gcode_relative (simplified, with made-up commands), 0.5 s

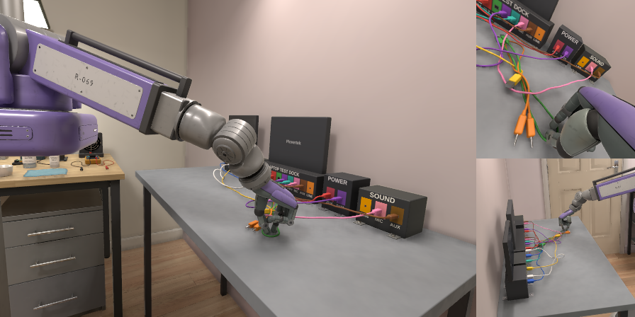R 550 -239 14, 0 11 -99, 100 2 0, 0, tips 16 40 121, 17 57 121, 6 36 87, -8 31 79, -18 32 71. Base. Camera 284 -716 248, 35 93 -14, 94 -34 5

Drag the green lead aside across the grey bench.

G91 G1 X-18.1 Y-39.0 Z0.2
M100 (thumb) -0.5 -0.9 -0.1
